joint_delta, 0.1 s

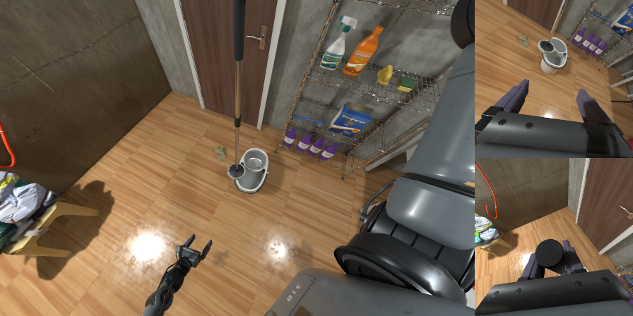R joints -29 132 50 75 -59 18 -66, 656 -427 1477, 77 7 -64, 10 -100 1, 36. L joints 17 37 -76 75 -8 11 -138, 355 79 673, 30 -75 -58, -81 -52 25, 94. Torso joints 490. Base. Camera 209 -43 1606, 37 -32 -87, -66 -75 0

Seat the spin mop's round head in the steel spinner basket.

R500508498489491513497464 L499500500500500500500500 B543464464
